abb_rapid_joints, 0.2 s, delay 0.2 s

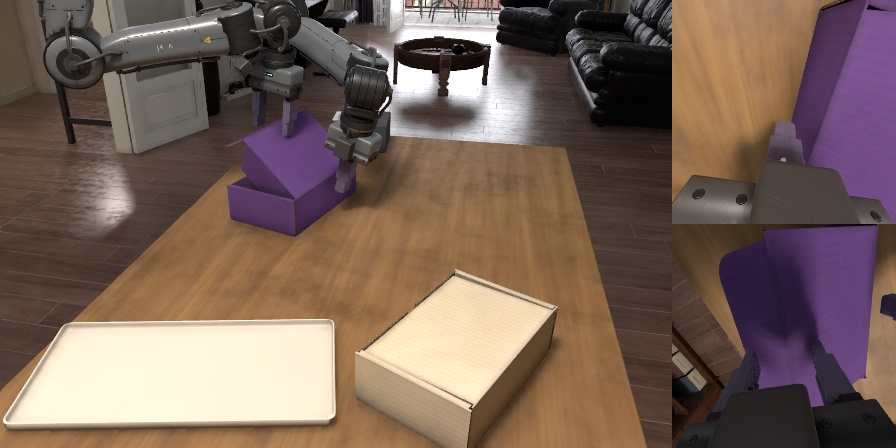R joints -13 5 -44 115 0 -108 -45, 220 -4 171, -13 0 -99, 99 -1 -13, 60. L joints 11 -11 -17 66 -44 -95 -27, 374 5 66, -24 1 -97, -97 0 24, 0. Torso joints 645. Base. Camera 902 -964 552, -43 77 -46, 87 49 -1
T_ROB_R: MoveAbsJ [-12.6,4.9,-44.5,114.7,-0.2,-107.6,-44.6], vmax, fine, tool0;
T_ROB_R: g_MoveTo 60.1;
T_ROB_L: MoveAbsJ [11.1,-11.4,-16.7,66.0,-43.7,-95.0,-26.7], vmax, fine, tool0;
T_ROB_L: g_MoveTo 0.0;
Set_torso [645.4];
Set_base [0.0,0.0,0.0];

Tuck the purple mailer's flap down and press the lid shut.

T_ROB_R: MoveAbsJ [-12.6,4.9,-44.5,114.6,-0.2,-107.7,-44.7], vmax, fine, tool0;
T_ROB_R: g_MoveTo 60.0;
T_ROB_L: MoveAbsJ [7.9,-9.0,-19.9,71.8,-44.1,-93.2,-24.5], vmax, fine, tool0;
